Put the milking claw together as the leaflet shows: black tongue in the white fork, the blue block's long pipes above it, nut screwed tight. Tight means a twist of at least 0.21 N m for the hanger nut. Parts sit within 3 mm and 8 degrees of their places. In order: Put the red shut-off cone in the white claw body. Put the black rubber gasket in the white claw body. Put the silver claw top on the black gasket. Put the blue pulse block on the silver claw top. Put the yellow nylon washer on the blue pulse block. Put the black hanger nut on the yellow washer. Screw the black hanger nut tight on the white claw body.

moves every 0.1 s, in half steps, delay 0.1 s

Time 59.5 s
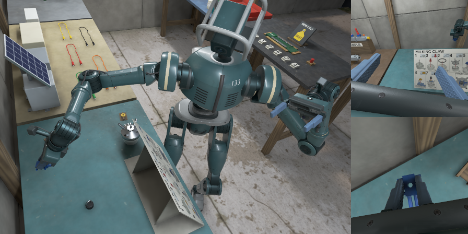C545 R402703376445583489481500598023e432668456 L609633384422520440448533579110e674694417

R565440482501464497500
R570448479499464498500
R574454479500462500500
R576462479500462500500
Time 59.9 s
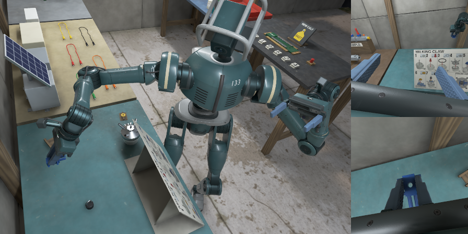C545 R417690372450583475456500590023e432665457 L609633384422520440448533579110e674694417

R578468478500462500500
R580474477500464500500
R583480478501464497500
R583484478501464497500
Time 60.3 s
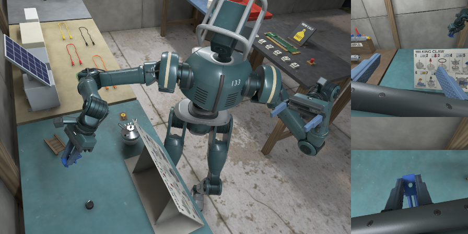C545 R433684368458583463433500574023e432665455 L609633384422520440448533579110e674694417

R582488480500462500500
R580492481500462500500
R575494481500464500500
R572496483499464498500
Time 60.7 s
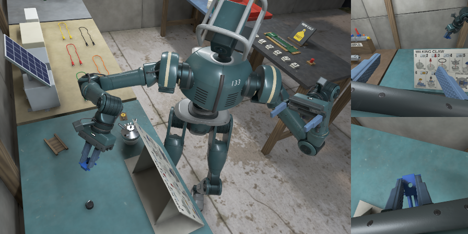C545 R450681364470583453415499553023e434668449 L609633384422520440448533579110e674694417

R565500484499466498500
R552500488500472500500
R538500491500480500500
R520500495500488500500
